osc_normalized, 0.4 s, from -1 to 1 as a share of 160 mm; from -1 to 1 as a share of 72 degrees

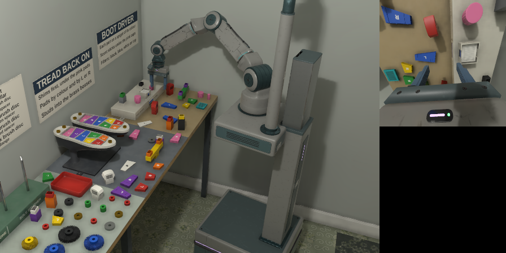R 671 -74 119, 0 1 -100, 99 17 0, 69. Base. Camera -549 1709 1174, 42 -74 -52, -86 -51 3

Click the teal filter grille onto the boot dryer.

[-0.542, -0.264, -0.018, -0.004, 0.000, -0.011, -0.26, 0.000, 0.000, 0.000]
